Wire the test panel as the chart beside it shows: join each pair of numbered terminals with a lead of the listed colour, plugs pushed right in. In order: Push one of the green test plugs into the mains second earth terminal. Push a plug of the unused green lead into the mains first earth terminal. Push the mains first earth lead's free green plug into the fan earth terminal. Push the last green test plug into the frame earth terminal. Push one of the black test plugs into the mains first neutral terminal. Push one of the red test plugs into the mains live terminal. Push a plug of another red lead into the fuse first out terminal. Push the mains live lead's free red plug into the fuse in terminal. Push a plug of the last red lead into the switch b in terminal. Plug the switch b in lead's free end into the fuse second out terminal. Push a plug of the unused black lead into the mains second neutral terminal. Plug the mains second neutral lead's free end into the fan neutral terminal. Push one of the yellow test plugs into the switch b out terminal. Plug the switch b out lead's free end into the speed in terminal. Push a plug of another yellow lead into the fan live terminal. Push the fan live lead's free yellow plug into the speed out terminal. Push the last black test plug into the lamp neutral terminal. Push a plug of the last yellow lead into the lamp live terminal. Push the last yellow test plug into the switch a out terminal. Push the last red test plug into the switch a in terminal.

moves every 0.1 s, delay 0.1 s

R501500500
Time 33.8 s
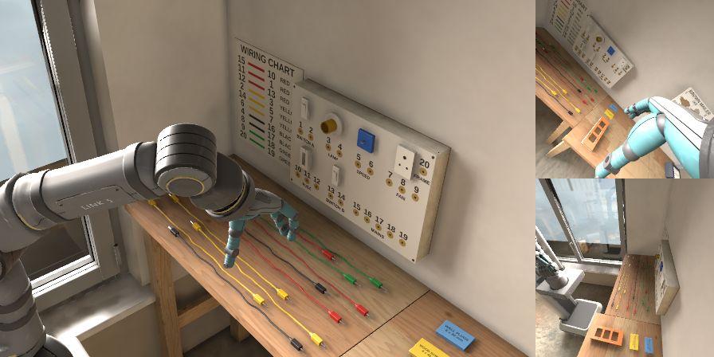C535 R498632399500600500579500561081t513490603i518589604m503590605e411622391

R501497500
R501490500e501491500
R501481500e501482500
R501474500e501476500
R501473500e501476499
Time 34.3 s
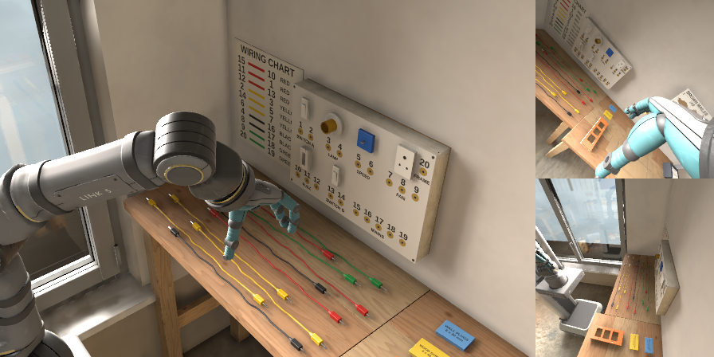C535 R498627399500600500579500561081t513490603i518589604m503590605e412619391

R501476500e500476500
R501484501e497478501
hold
hold
R501500500
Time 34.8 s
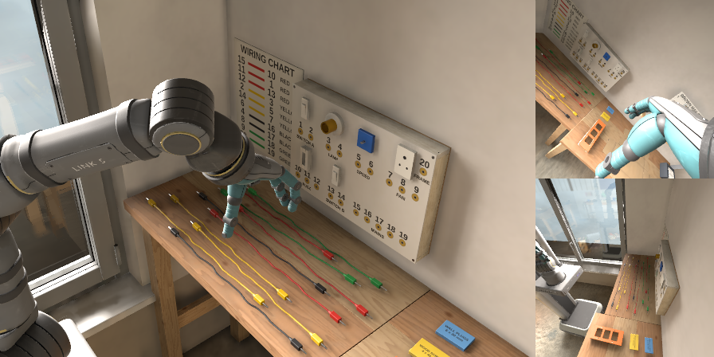C535 R498619400500600500579500561081t513490603i518589604m503590605e411609391

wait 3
Rm500497500
Ri498500500m500480498
Ri496500500m501457483
Ri495500500m502453463
Rm501469463
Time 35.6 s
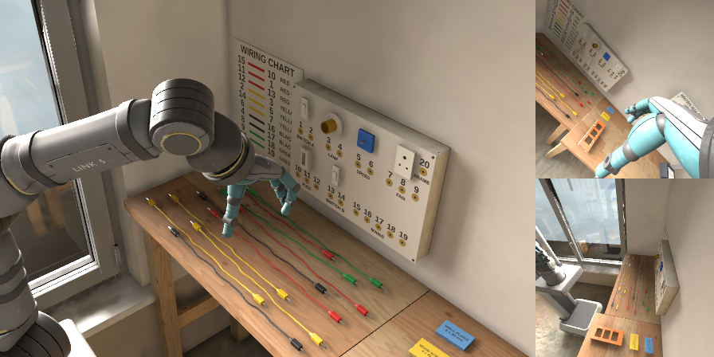C535 R498619399500600500579500561077t513490603i516589604m504568602e411609391

Rm501488476
hold
Rm500499495
hold
B506501500
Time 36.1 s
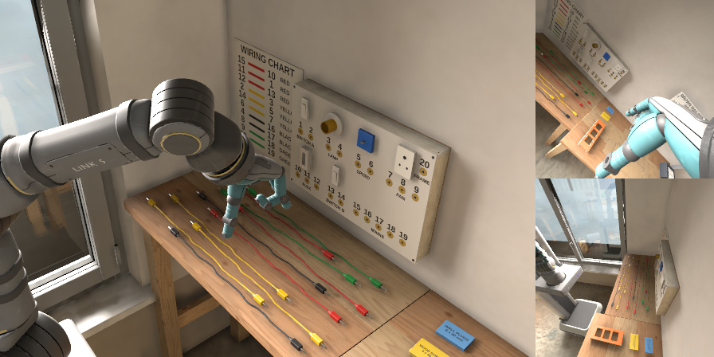C535 R498619399500600500579500561060t513490603i513587604m505537566e411609391

B518504501
B533507502
B546510502
B554512503
B557512503
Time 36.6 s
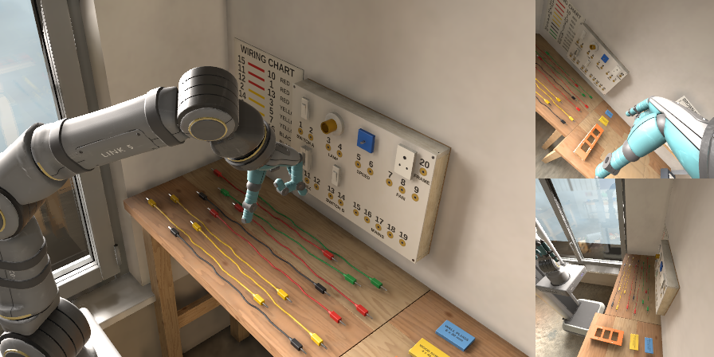C535 R506619409500600500579500562060t513490603i513587604m505537563e420609401

B556512503
B550510502
B540508502
B526505501
B511503501
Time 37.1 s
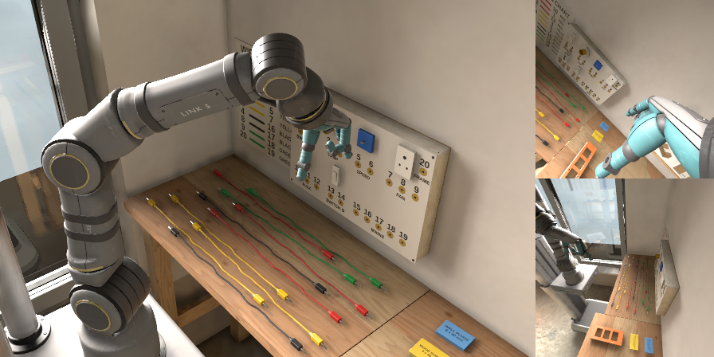C535 R524619433500600500578500562060t513490603i513587604m505537563e437609422

hold
hold
hold
hold
hold
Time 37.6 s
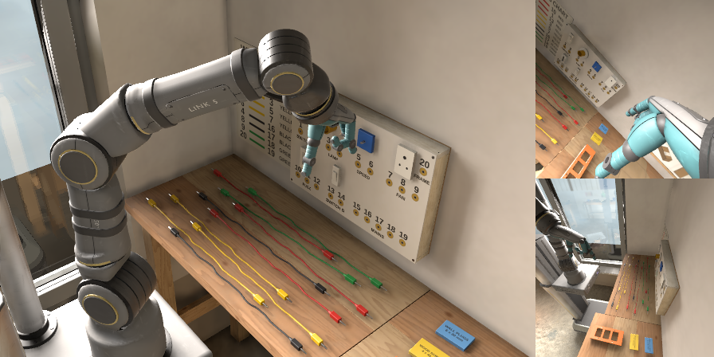C535 R525619434500600500578500563060t513490603i513587604m505537563e439609425

hold
R502508504500500499500t500502501i500497501
R504518509499499497500t500508501i500492501
R506530515499498495500t500512501i500488501
R509539519498497494500t500512501i500490500
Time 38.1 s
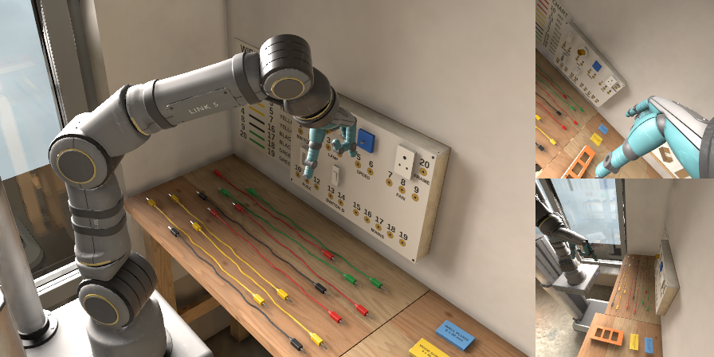C535 R526621435501600500578499563059t513490603i513586605m505537563e437609425

R512549522498497494500
R514556525498496493500t500506499i500494499
R515560527499496492500t500503498i500491499
R514561527498496492500t500507499i500489500
R513561528498496492500t500510500i500488500
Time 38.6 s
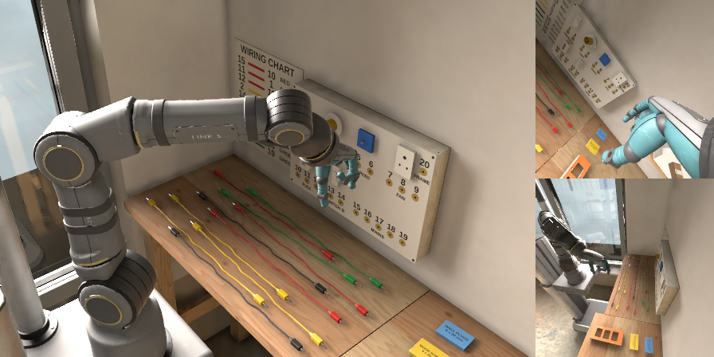C535 R532645446512599497574493567035t513505605i513569605m505537563e431610427

R512561530498495492500t500511500i500489500
R511560532498496492500t500511500i500494500
R509560534498496492500t500510500i500496500
R508559536497497492500t500507499i501490498m500500499
R506557536496497493500t499500500i500499500m501500500
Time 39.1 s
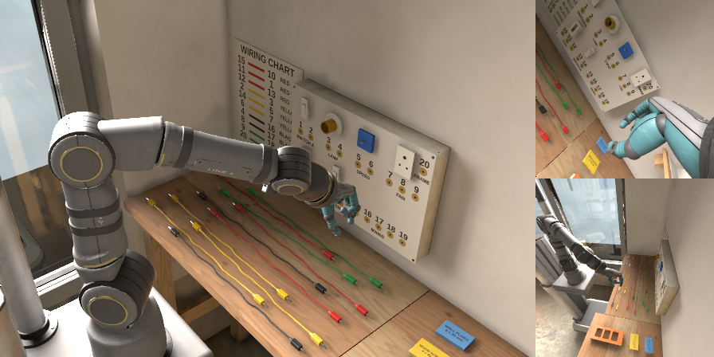C535 R538673460525597495568486572015t513519605i513557606m505537563e437609426

R504546531496499495500t500502499i500498499
R503535524496500496500t500501500i500504501
R503526520497500496500i500502500
R502524519497499497500
R502527522496500497500m499500500e518506522
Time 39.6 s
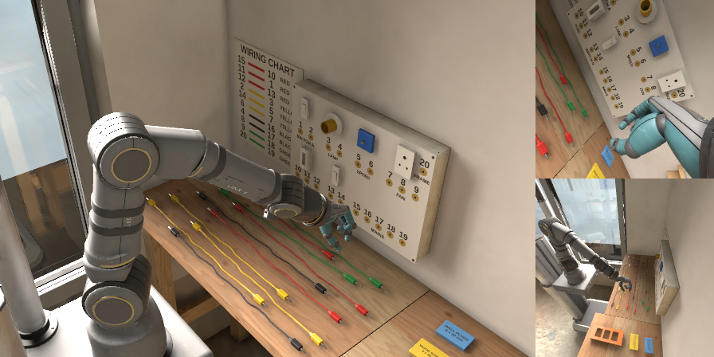C535 R540694473533594489565486575010t513523604i513554605m506537563e451610427

R502533525493501497500e518510534
R503539529491502495500
R503546534488504494500
R504551537485505494500
R503552542483506493500
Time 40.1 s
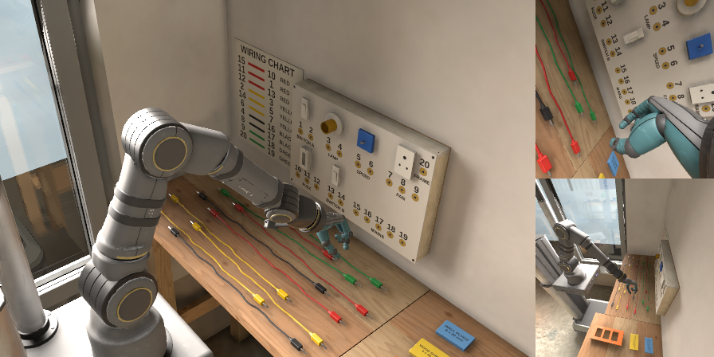C535 R541710484538590478566490575010t513523604i513555605m505537563e460616442

R504549544482506492500e509548564
R502541544484506491500
R501532541487506491500
R499522536491504492500
R499513529495503494500
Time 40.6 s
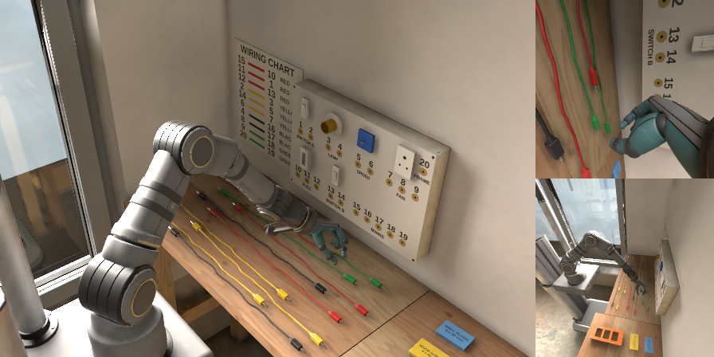C535 R543730501544577453572501569010t513523604i513555605m505537563e465636469

R499506518497501496500
R500502508
R501500502
hold
hold
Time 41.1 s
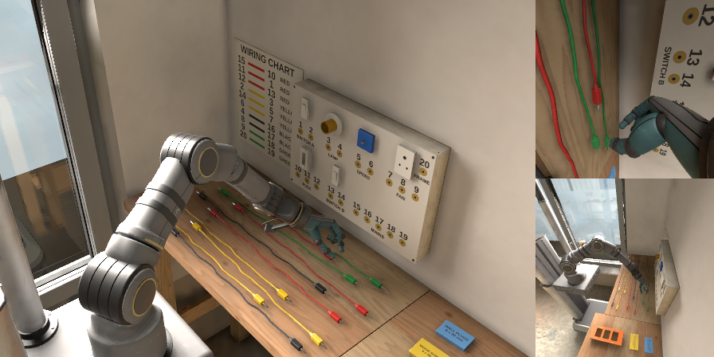C535 R543734511548569446575500567010t513523604i513555605m505537563e466645475

hold
hold
R501499499
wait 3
R505505495
R509511490
R513517486500499500500
R513520486
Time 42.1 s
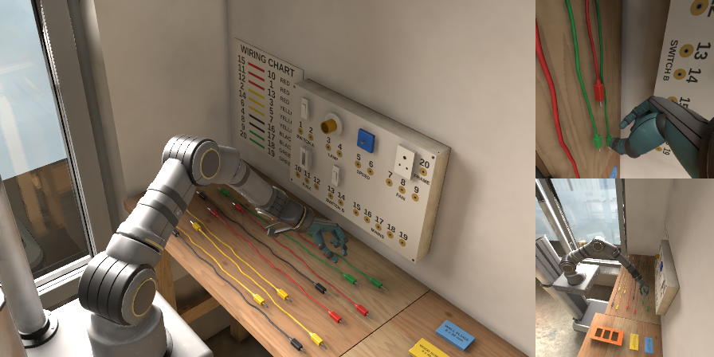C535 R545737509548569446574500567010t513523604i513555605m505537563e467646475

R512521487
R510519490
R507516493501499500500
R504512496
hold
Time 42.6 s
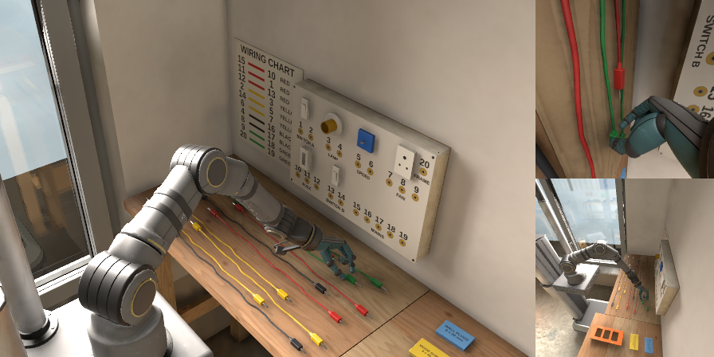C535 R550745504549569447574500568010t513523604i513555605m505537563e470651476

R501502499
Rt500501500
Rt500505499i500496499m500500499
Rt501510498i501491498m500500497
Rt502516495i502486495
Rt502517494i502484494m500500497
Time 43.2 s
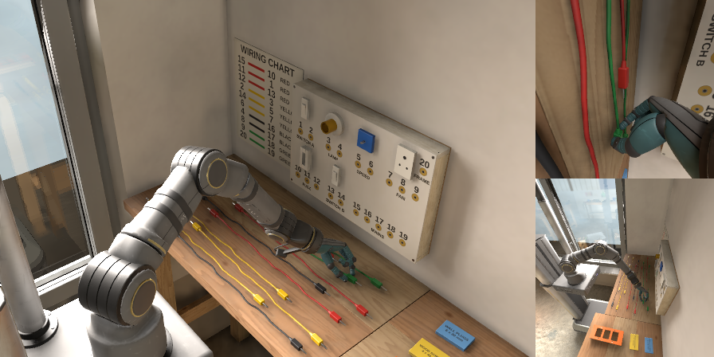C535 R550747504549569447573500568005t512527604i513552604m505537562e470652476

R500496499i503485494m500500497
R500488499500499500500t501508498i501491498
R499480497500495500500t501503499i501497499m500500497
R497478493499490500500
R496483489499484499500t501504499m500500497
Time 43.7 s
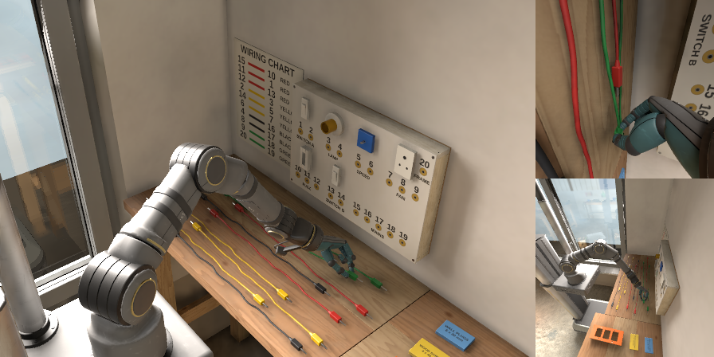C535 R550743503550569448572500570001t513529603i514550604m505537557e469649475

R496494484498480499500t500506499i500494499
R496502482498476500500m500500498
R497506481498474500500m500501498
R499504483499473501500t501507498i501492498
R501500484499472501500t501509497i501490497
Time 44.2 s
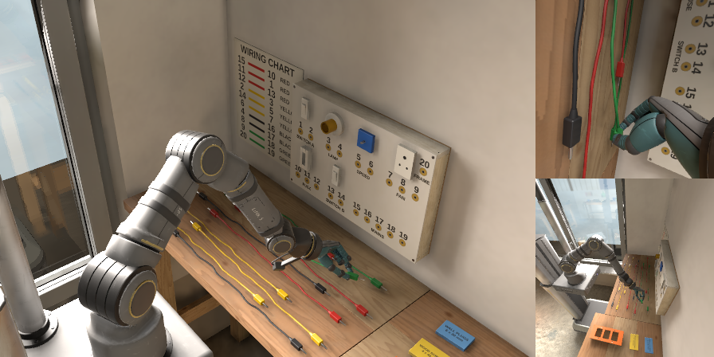C535 R549740498564568463549501587001t513530604i513550605m505537554e471640468

R504494485499472501500t501511496i502489495
R506489486500472501500t501513495i502487494
R508483487500472501500t502515495i503485494
R510479487500471501500t502516493i503484493
R512475486500471501500
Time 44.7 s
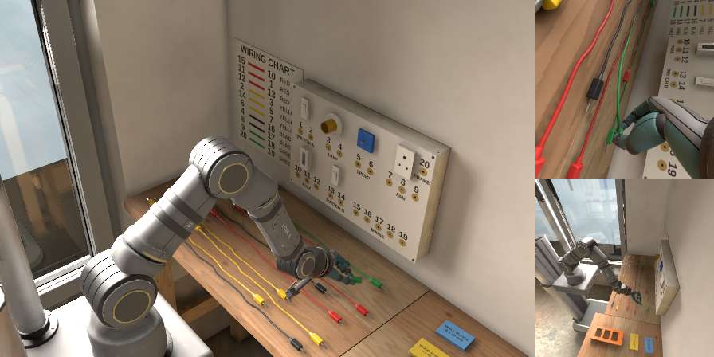C535 R550737491573568496503503600001t513530603i513549604m505538553e483634450

R514472487501472501500t502517493i502483493
R515471488501472502500
R516470489501472502500
R518472492500473502500
R522474497500475502500t502514495i503486494
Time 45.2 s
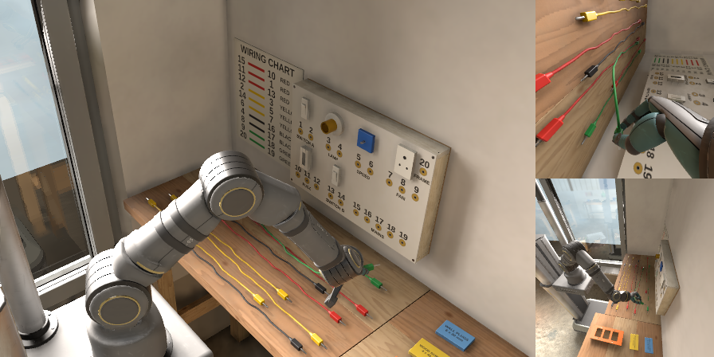C535 R555726487567569526463502593000t513530603i513549604m505538553e487632434

R525481505500480502500t501512496i502488495
R526488512500487501500t502514495i503486494
R523494515500493500500t502516494i503484493
R518497514t502517493i503483493
R511499509t502514495i501486494
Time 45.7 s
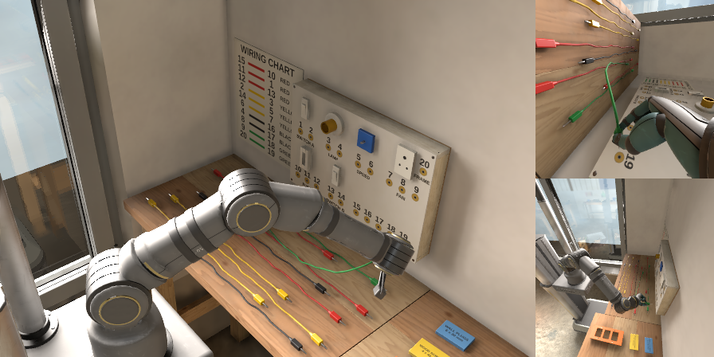C535 R566716490553571546435500576001t513530603i515549604m505538553e494641436

Rt502508498i498492497
Rt503505499i497494498
hold
Rt503507498
Rt502508498
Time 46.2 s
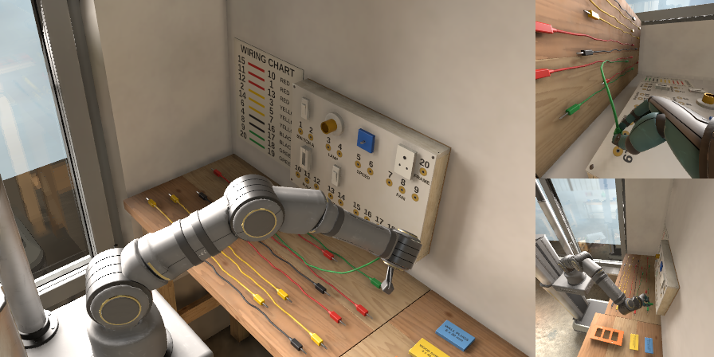C535 R569716492553571546434500575002t513529604i514549605m505538553e495644437

hold
hold
R502501503
R503503505
R502503505
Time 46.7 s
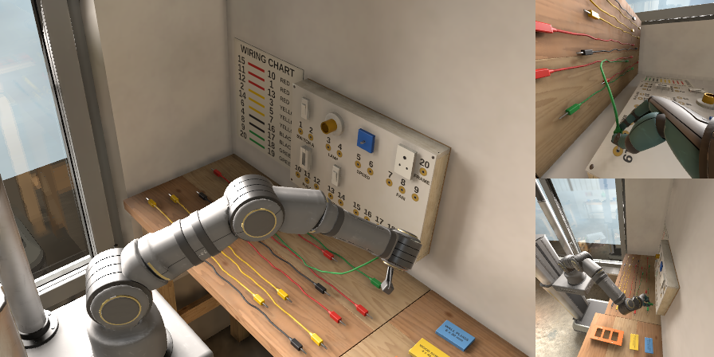C535 R569716492553571546434500575002t514530604i513550605m505538553e495645437

hold
hold
hold
hold
Rt499508498i501492498
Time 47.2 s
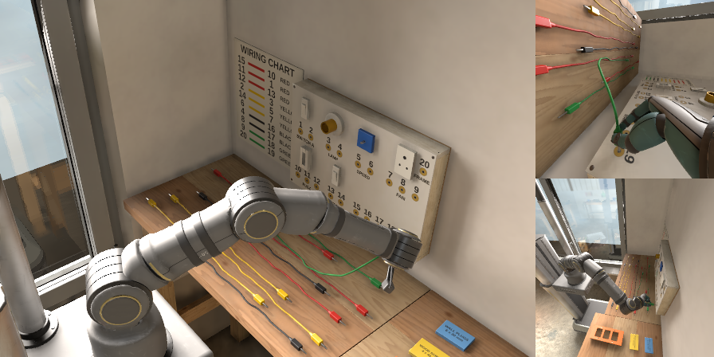C535 R570717493553571546434500575002t514530604i513550605m505538553e496646438

hold
R499500501
hold
hold
hold
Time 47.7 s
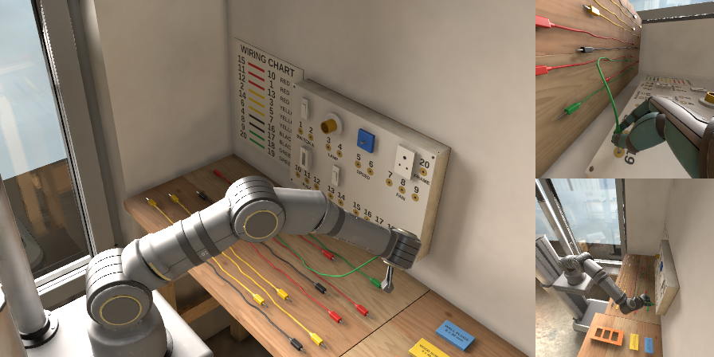C535 R569717494553571546434500575002t513530604i513550605m505538553e496646438

hold
R501500502
R503500503
R504500504
R504500504t499508497i502490496
R499500500t498510496i502488495
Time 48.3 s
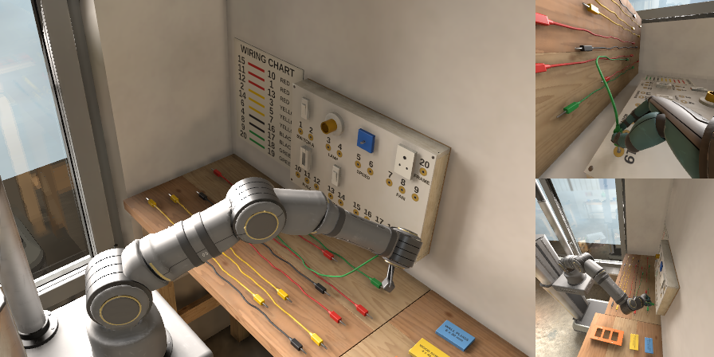C535 R570717494553571546434500575001t515530604i513550605m505538553e496647438

R499500499
hold
Ri502489496
hold
hold
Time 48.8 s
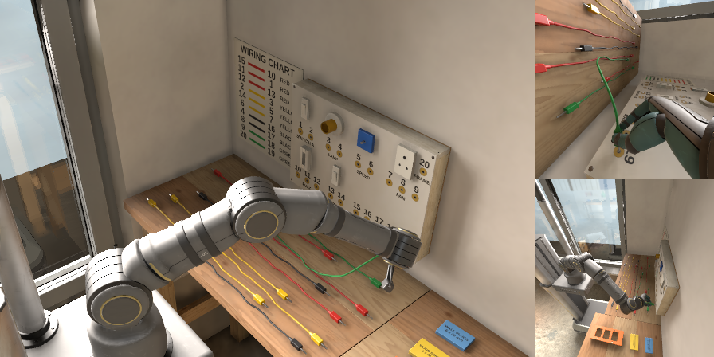C535 R570717494553571546434500575001t514530604i513549605m505538553e496646438

Rt498507498i501492498
R499500500
R498500498500499501500
R498500498
R499500499
R500500501
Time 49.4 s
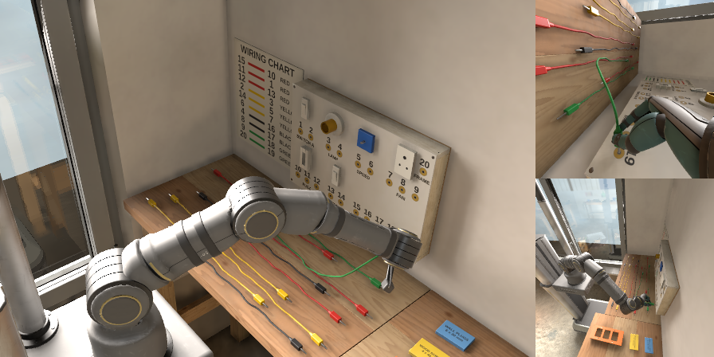C535 R569717494552571547434500575002t513529604i513550605m505538553e496646438

hold
hold
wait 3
R500500500
R502500501
R503500502
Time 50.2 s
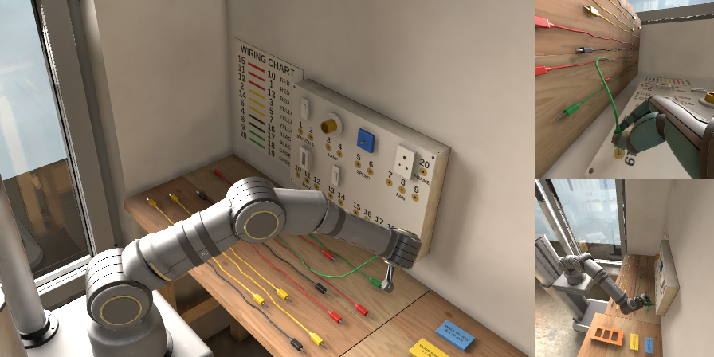C535 R569717494552571547434500575002t513529604i513550605m505538553e496646438

R504499503
R504499503t498508497i502490496
R500500500t498511496i502487495
R499500499
Ri502488495
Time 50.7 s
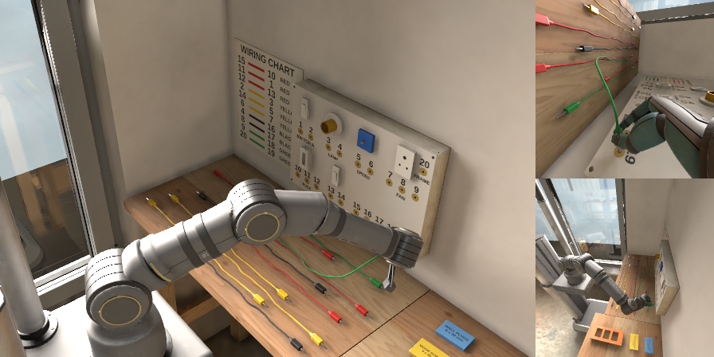C535 R570718494552571547434500575001t514530604i513549605m505538553e497647438

hold
hold
hold
R499499499t498507498i501492497
R497499498
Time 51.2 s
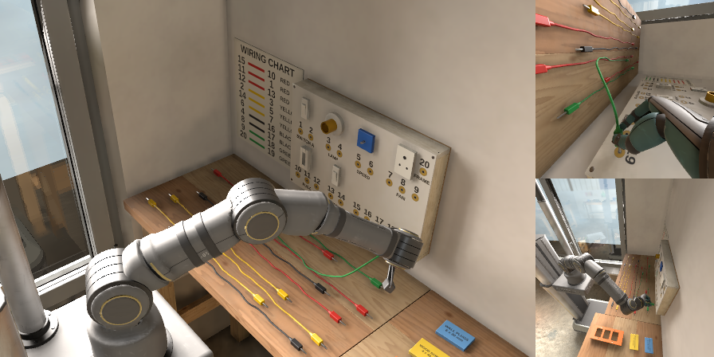C535 R570718494552571547434500575001t513530604i513549605m505538553e496647438

R498499498
R500499500
hold
hold
hold
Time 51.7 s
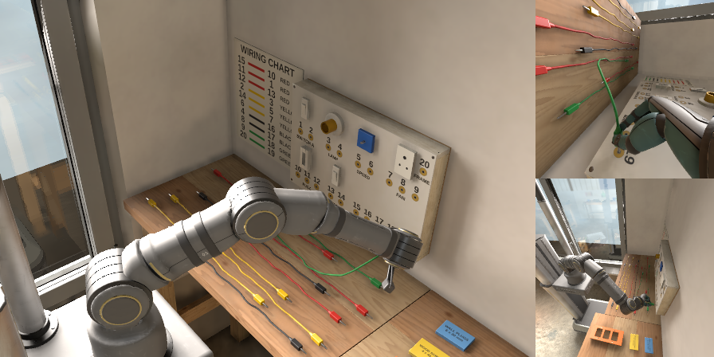C535 R569717494552571547434500575002t512529604i513549605m505538553e496646438

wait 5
R501500501
R503500502
R504500503
R504499504
R500500500t499511496i502490496
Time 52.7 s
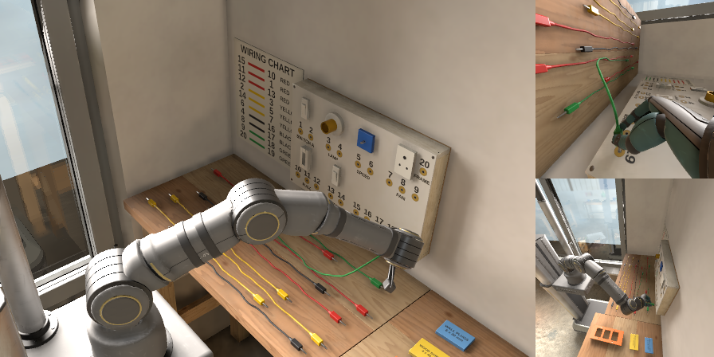C535 R570717494552571547434500575002t513529604i513549605m505538553e497647438

R499500499
hold
hold
hold
hold
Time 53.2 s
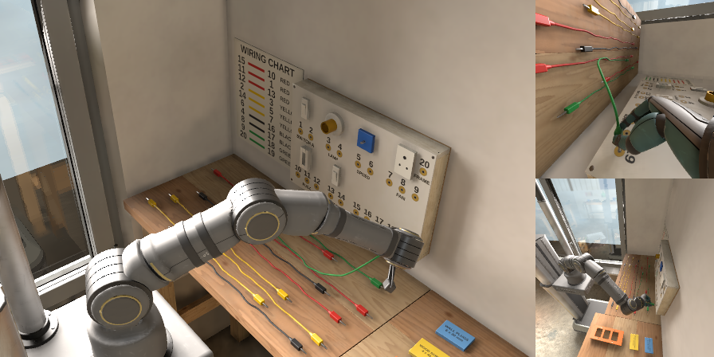C535 R570717494552571547434500575002t511529604i514549604m505538553e496647438

R498499499t501508498i501493498
R497499498
R496499498
R497500498
R499500499500501500500
R500500499
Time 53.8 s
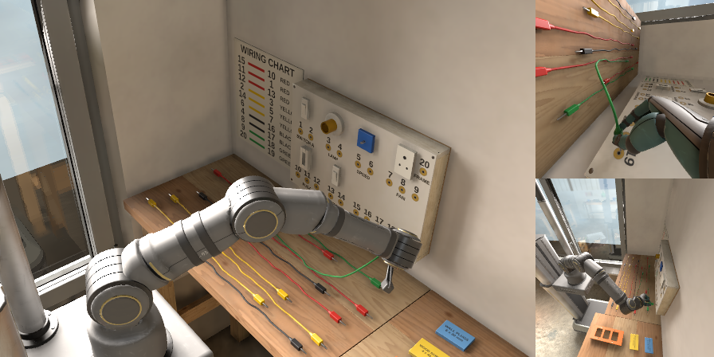C535 R569717494552571547434500575002t511529604i514550605m505538553e496646438

hold
hold
hold
R501500499
R502501498
R502501498
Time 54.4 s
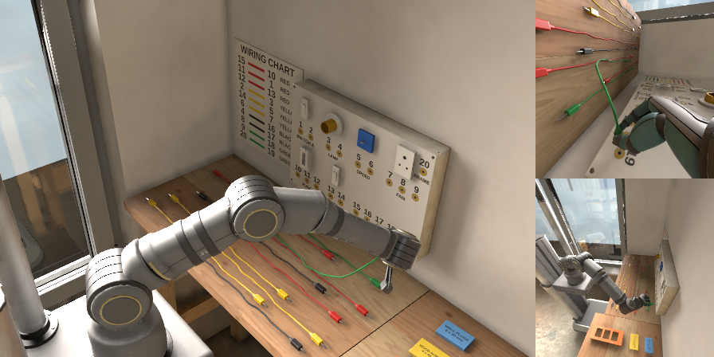C535 R569717493553571546434500575002t511529604i514550605m505538553e496645438

R502501499
R503500501
R503500502
R503500503t503508498
R504499503
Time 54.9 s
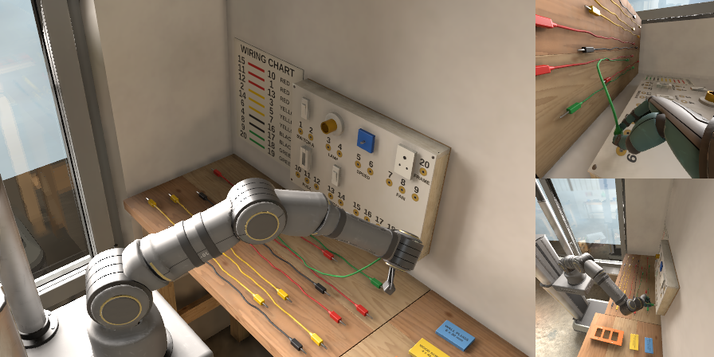C535 R570718493553571546434500575002t511529604i514550605m505538553e496647438

R504499503
R500500500
Rt500510497i501490497
hold
hold
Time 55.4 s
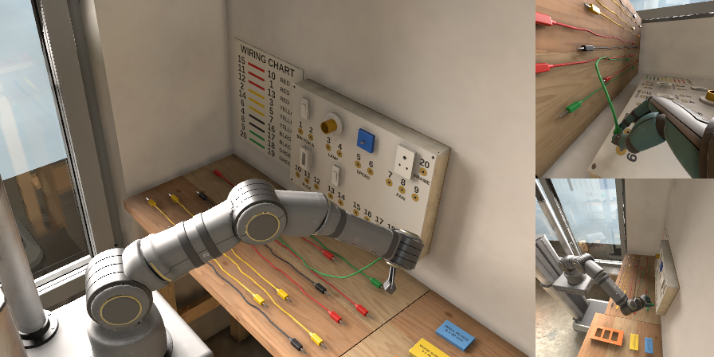C535 R571718494553571546434500575002t513529604i514550605m505538553e497647438

R500499500
hold
hold
R501499500t501509497i501492497
R502499501
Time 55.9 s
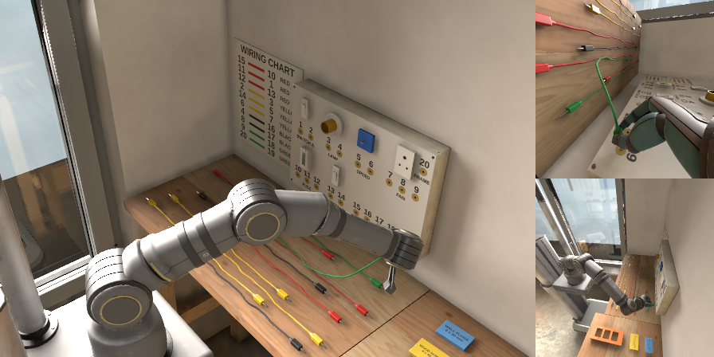C535 R570718494553571546434500575002t512530604i513549605m505538553e497647438

R504499502
R505500503t502510497i502490497
R500500500t501513495i502487495
Rt500514495i502486495
hold
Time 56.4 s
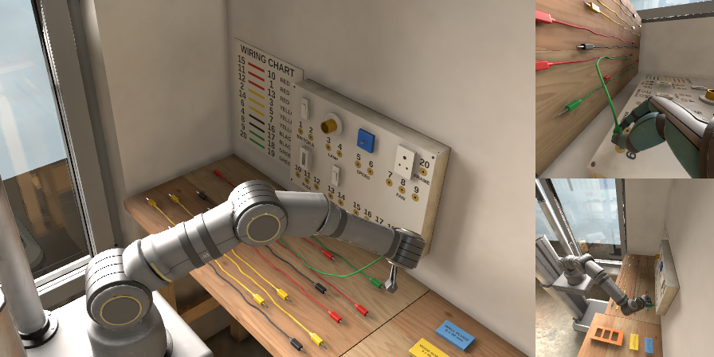C535 R571718494553571546434500575001t514530604i514549605m505538553e497648438

Rt501514495
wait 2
R499500498500499500500t501512496i502487495
R497500497t501508498i502492497
R495500496t501509497i502491497
R494500495t501508497i501492497
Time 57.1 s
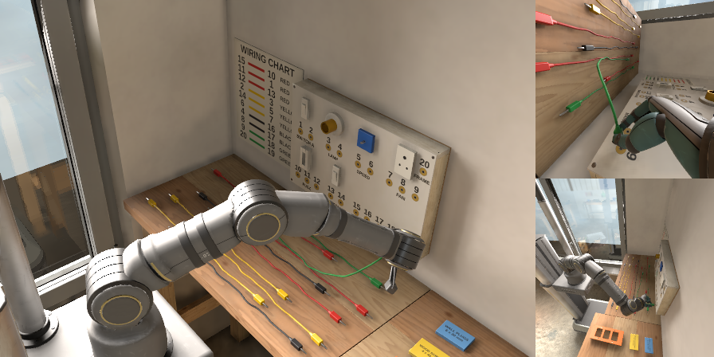C535 R571718493553571547434500575001t512530604i513549605m505538553e497648438

R496500497
hold
hold
hold
R492500495
R484501489500501500500
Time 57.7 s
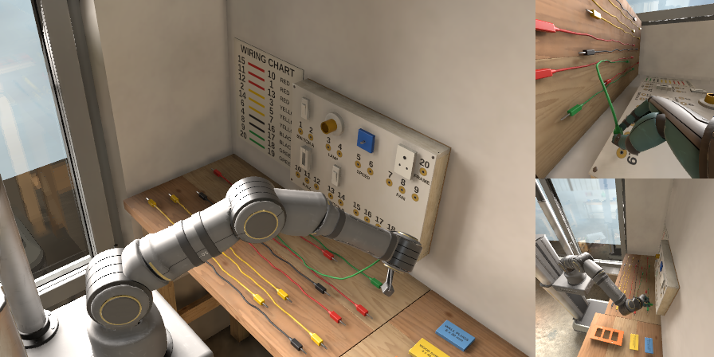C535 R569718492553571547434500575002t513529604i513549605m505538553e496646438

R474508485500504499500
R469516484501508499500t501510497i502490497
R469523486501514498500t501513496i502488496
R475525489502520498500t501514495i502486495
R482521490501524498500t502516494i503484493
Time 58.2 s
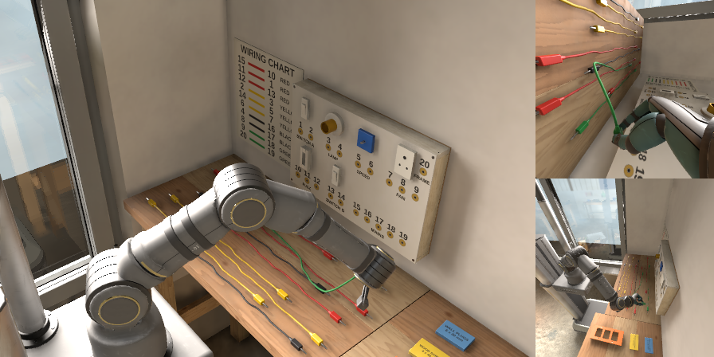C535 R558723486558569542441500581001t513530604i514549605m505538553e491636434

R488516490502525498500t502518493i503482492
R493511489502525498500t502519493i503481492
R495509490502525498500t503516494i500485493
R497507491502525499500t505509497i495491496
R498506491502525499500t508506498i496493497
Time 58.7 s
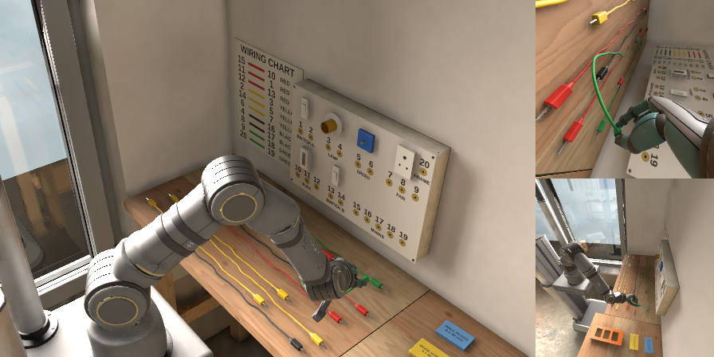C535 R553731481573566518477498597000t509532603i519548605m505538553e487632432

R499505491502526500500
R499505490501526500500i500492498
R500505490501526501500t502511497i501491497
R501504491501526501500t501513496i502489496
R501503492501526501500t500515495i502486495
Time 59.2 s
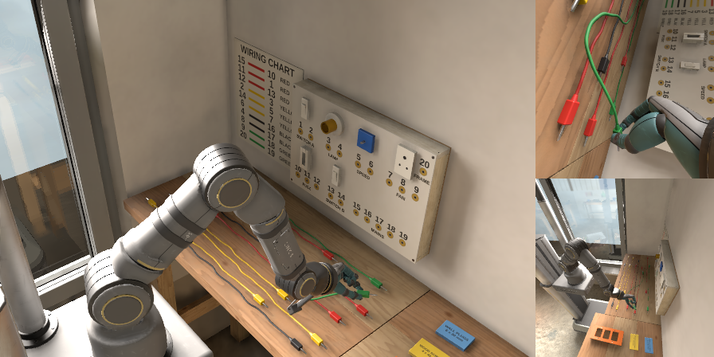C535 R552733476574566489518496598002t515529604i513549605m505538553e484630440

R502503492501526501500t501516494i503484494
R503503492500526502500t501518493i503483492
R503504492500526503500t501519492i503481491
R503506492499525503500
R503510493499524503500
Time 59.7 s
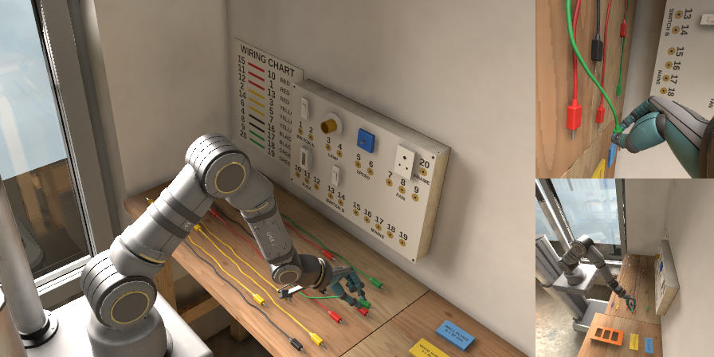C535 R552735471564568463553496585001t514530604i513549605m505538553e480632450

R503517495499521502500
R502522496499516501500t507517493i497482491e507520515
R501522497500510501500t508511496i495487494
R500518498t509506499i496492497
R500511499500502500500t508508498i499493498
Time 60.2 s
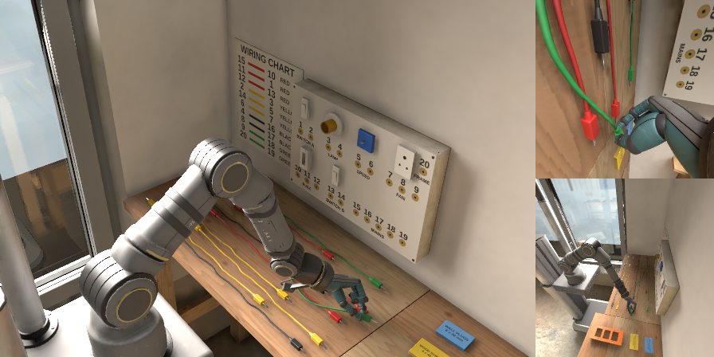C535 R552743468545569444578500562000t509531604i515548605m505538553e482639458

Ri501494498
hold
Rt502511496i501491496
Rt502513496i502489496
Rt502515495i502487495
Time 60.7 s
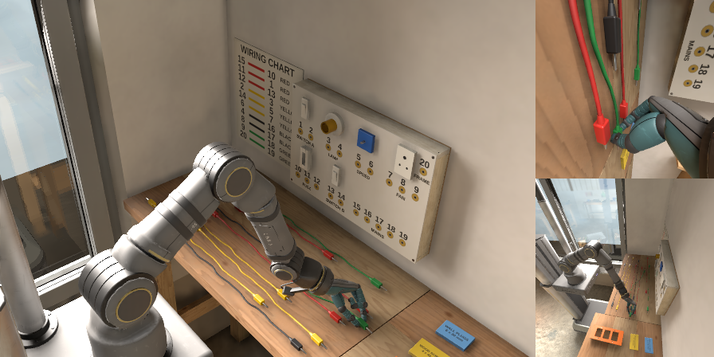C535 R552746468544569443579500561002t515529604i513549605m505538553e483641459

Rt502517493i503485494
Rt501511497i501490497
Rt500501500i500498500
Rt500498500i499500500
Rt500498500i500501500
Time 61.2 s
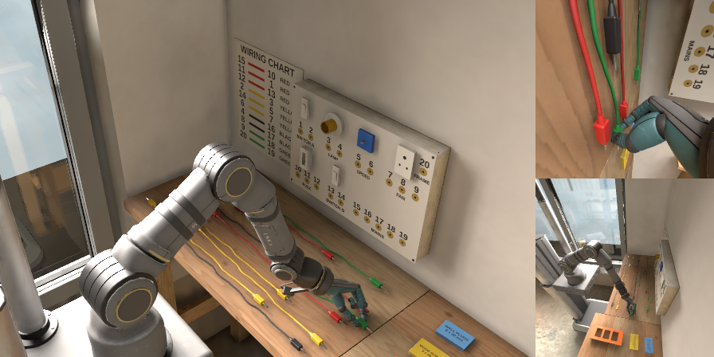C535 R552746468544569443579500561001t515530604i513550605m505538553e483641459

Rt501498499i500502499
Rt501497500i500503500
Rt500491500i500508500m500499502
Rt499490500m500500504
Rt499490500m500499507
